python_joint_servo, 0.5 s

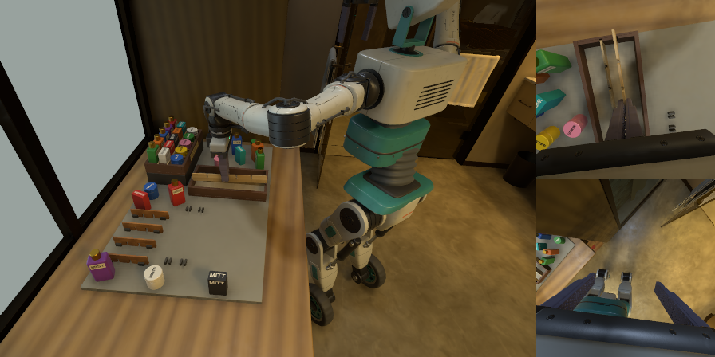R joints 152 20 -113 86 -34 99 -122, 362 -87 442, 0 0 -100, 0 -100 0, 128. L joints 81 113 -94 112 91 -79 -127, 233 547 71, -3 -4 -100, -81 59 -1, 3. Torso joints 355. Base. Camera -470 880 664, 64 -47 -61, -55 -83 6
right.servo_j([2.654, 0.349, -1.977, 1.499, -0.589, 1.723, -2.132])
right.gripper.move(0.128)
left.servo_j([1.413, 1.978, -1.635, 1.960, 1.594, -1.380, -2.225])
left.gripper.move(0.003)
torso.move(0.355)
base.move(0.000, 0.000, 0.000)

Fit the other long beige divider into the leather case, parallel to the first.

left.servo_j([1.401, 1.969, -1.666, 1.945, 1.585, -1.338, -2.233])
left.gripper.move(0.000)
